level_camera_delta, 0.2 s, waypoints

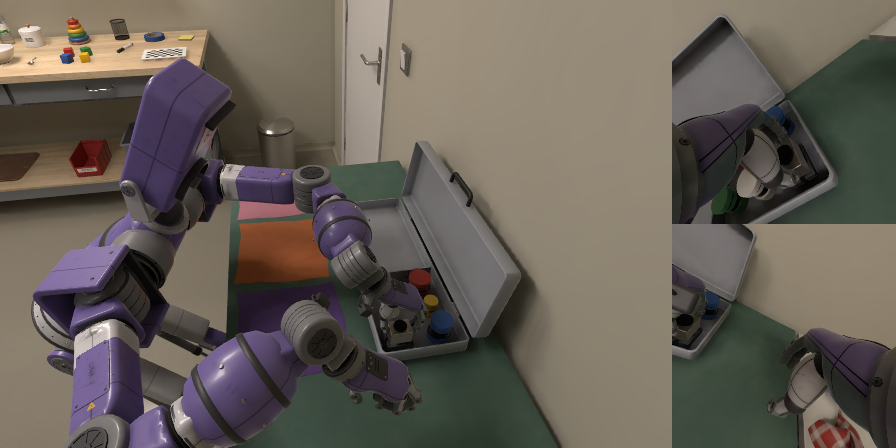R 73 660 341, 0 100 0, 100 0 -8, 57, tips 15 11 124, 24 83 125, 7 83 125, -10 40 66. L 140 750 551, -1 100 0, -99 -1 -17, 44, tips 15 -17 124, 24 -76 126, 6 -76 125, -10 -43 56. Base. Camera 1613, 0 64 77, 100 0 0

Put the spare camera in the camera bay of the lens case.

R500500500500500500501t500500500i500500500m500500500r500500500 L501505500500500500485t502473494i499514498m500512497r500501501 B500500500
